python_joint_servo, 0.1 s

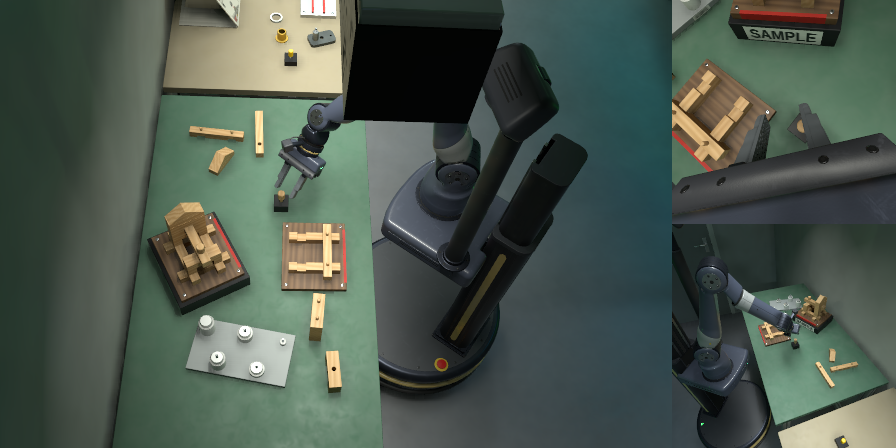R joints -29 25 107 -127 -38 -101, 389 305 119, 7 59 -80, 100 -3 7, 39. Torso joints 505. Base. Camera -203 1100 1620, 24 -45 -86, -81 -58 8
arm.servo_j([-0.502, 0.432, 1.862, -2.222, -0.659, -1.759])
arm.gripper.move(0.039)
torso.move(0.505)
base.move(0.000, 0.000, 0.000)

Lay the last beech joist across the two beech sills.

arm.servo_j([-0.457, 0.455, 1.827, -2.214, -0.597, -1.672])
